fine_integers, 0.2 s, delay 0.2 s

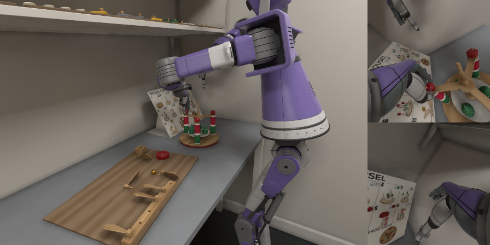R 490 -285 291, 27 -33 -91, 58 -70 42, 96, tips 15 -12 123, 21 106 124, 4 106 125, -13 107 122. L 471 -43 158, 0 -2 -100, -26 96 -2, 21, tips 15 -30 124, 23 -66 125, 6 -65 125, -10 -42 57. Base. Camera -171 945 501, 52 -79 -33, -84 -54 -4
49032,-28507,29119,25613,9275,2023,9600,1495,-1209,12305,2110,10568,12423,397,10634,12531,-1253,10671,12162,47114,-4298,15847,4188,-31079,372,2053,1513,-3003,12386,2343,-6594,12517,610,-6518,12513,-995,-4197,5687,0,0,0

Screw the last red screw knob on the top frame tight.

49009,-28489,29134,25615,9275,2025,9600,1492,-1200,12307,2113,10562,12425,393,10631,12533,-1256,10666,12164,47152,-4297,15856,-6675,-30772,456,555,1619,-4106,12084,2280,-5894,12321,608,-5791,12282,-993,-4201,5645,-12,14,0
